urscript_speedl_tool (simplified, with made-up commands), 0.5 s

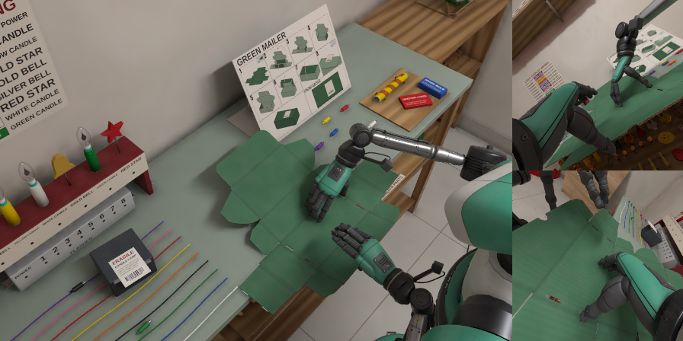R 207 1127 821, -2 100 0, -68 -2 -73, 96, tips 16 -13 123, 21 106 124, 4 106 124, -13 107 122, -28 104 102. L 237 1078 656, -47 67 58, 43 75 -51, 96, tips 15 17 121, 21 -106 124, 4 -106 125, -13 -107 122, -28 -104 102. Base. Camera 1142, 0 76 64, 100 0 0

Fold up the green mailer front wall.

right: speedl(in_tool([0.000, 0.000, 0.000, 0.00, 0.00, 0.00]), a=5)
right: rq_move(0)
right: set_thumb([0.000, 0.000, 0.000])
right: set_index([0.000, 0.000, 0.000])
right: set_middle([0.001, 0.001, 0.002])
right: set_ring([0.000, 0.000, 0.000])
right: set_little([0.000, 0.000, 0.000])
left: speedl(in_tool([0.001, 0.004, 0.002, 0.00, 0.00, 0.00]), a=5)
left: rq_move(17)
left: set_thumb([0.000, -0.010, 0.003])
left: set_index([0.000, 0.000, 0.000])
left: set_middle([0.000, 0.000, 0.000])
left: set_ring([0.000, 0.000, 0.000])
left: set_little([0.000, 0.000, 0.000])
set_base([0.000, 0.000, 0.000])
